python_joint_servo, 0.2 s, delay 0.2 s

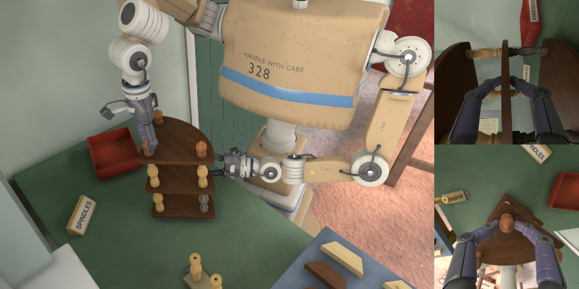R joints 131 18 -129 92 -65 37 -80, 428 -225 292, -1 0 -100, -52 -85 0, 20, tips 0 -18 145, 0 19 146. L joints 24 8 -85 85 15 4 25, 305 -179 137, 37 -93 1, 1 -1 -100, 6, tips 0 11 145, 0 -11 146. Torso joints 513. Base. Camera 869 202 802, -67 -35 -66, -46 89 0
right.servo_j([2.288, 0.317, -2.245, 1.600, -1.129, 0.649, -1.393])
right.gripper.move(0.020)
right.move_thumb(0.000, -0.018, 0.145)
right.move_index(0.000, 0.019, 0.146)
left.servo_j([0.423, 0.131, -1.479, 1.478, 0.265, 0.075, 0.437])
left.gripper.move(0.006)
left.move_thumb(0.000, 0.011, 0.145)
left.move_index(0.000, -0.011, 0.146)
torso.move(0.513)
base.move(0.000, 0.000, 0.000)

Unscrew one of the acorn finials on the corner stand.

right.servo_j([2.295, 0.309, -2.266, 1.597, -1.107, 0.660, -2.309])
right.gripper.move(0.006)
right.move_thumb(0.000, 0.003, 0.135)
right.move_index(0.000, -0.014, 0.129)
left.servo_j([0.423, 0.132, -1.479, 1.480, 0.265, 0.075, 0.437])
left.gripper.move(0.000)
left.move_thumb(0.000, -0.011, 0.133)
left.move_index(0.000, 0.021, 0.127)
